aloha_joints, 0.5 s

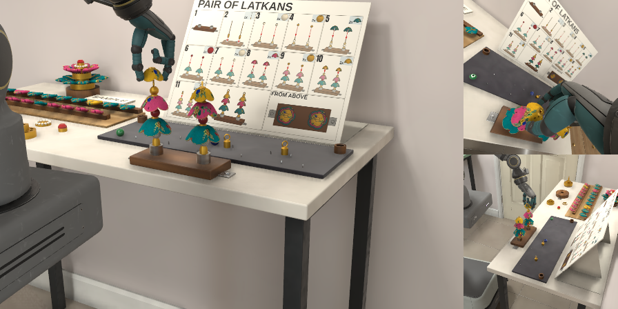R joints -17 4 -15 120 -28 32 52, 469 -19 160, -9 5 -99, 87 -49 -11, 23, tips 12 14 104, 13 63 105, 5 37 60. Torso joints 464. Camera -422 -512 344, 88 35 -31, 36 -93 0
[-0.292, 0.074, -0.265, 2.094, -0.481, 0.558, 0.900, 0.29, 0.012, 0.014, 0.104, 0.013, 0.063, 0.105, 0.005, 0.037, 0.060, 0.464]

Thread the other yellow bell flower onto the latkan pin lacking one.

[-0.286, 0.099, -0.270, 2.105, -0.490, 0.522, 0.910, 0.24, 0.013, 0.017, 0.104, 0.013, 0.059, 0.105, 0.005, 0.037, 0.061, 0.464]
